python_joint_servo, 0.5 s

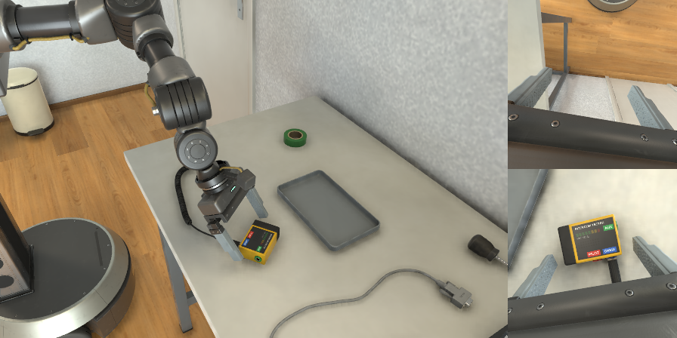R joints 95 11 112 85 48 -16 44, 532 -681 883, 34 -37 -87, -74 -67 0, 110. L joints 146 -13 -127 90 -34 53 -157, 453 -62 1147, 0 0 -100, 0 100 0, 110. Torso joints 715. Camera 325 -1175 1481, 31 71 -63, 92 -40 0
right.servo_j([1.655, 0.186, 1.952, 1.478, 0.831, -0.271, 0.762])
right.gripper.move(0.110)
left.servo_j([2.547, -0.228, -2.211, 1.579, -0.602, 0.933, -2.742])
left.gripper.move(0.110)
torso.move(0.715)

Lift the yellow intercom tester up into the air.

right.servo_j([1.622, 0.207, 1.972, 1.418, 0.802, -0.269, 0.798])
